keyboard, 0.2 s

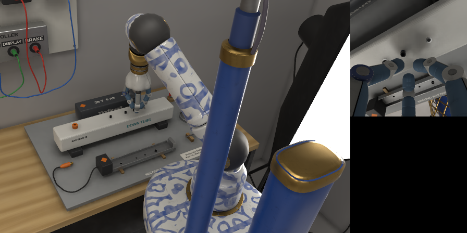R -40 842 1130, 0 100 0, 91 0 -42, 15, tips 0 -16 146, 13 8 146, -13 8 147. Base. Camera 1797, 7 61 79, 99 -11 0

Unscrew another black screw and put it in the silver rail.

> a7 f1 w9 e16
